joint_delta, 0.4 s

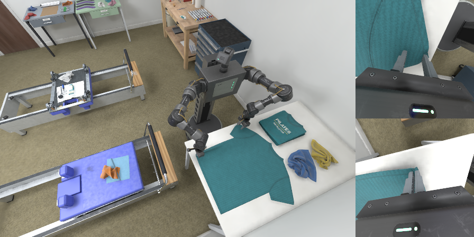R joints 104 48 -122 96 -68 7 45, 522 -406 843, 0 0 -100, -100 -2 0, 4. L joints 107 8 -125 121 -54 -1 -71, 406 97 831, 0 0 -100, -100 -3 0, 40. Torso joints 677. Base. Camera 881 -691 2081, -52 17 -84, 34 94 -2

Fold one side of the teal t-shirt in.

R500500500500500500500502 L491498496494502493491500 B500500500
